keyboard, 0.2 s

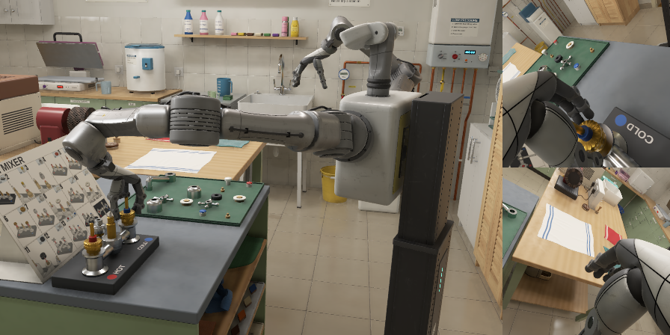R 231 226 1918, 0 100 0, -86 0 52, 104, tips 9 -10 133, 25 112 135, 7 113 135, -11 113 131. L -324 488 1219, 0 100 -2, -58 -1 -82, 45, tips 14 -20 134, 26 -81 135, 7 -81 135, -11 -43 71. Base. Camera 1464, 0 28 96, 100 -2 0

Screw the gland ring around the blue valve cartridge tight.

L> d1 f1 w1 q23
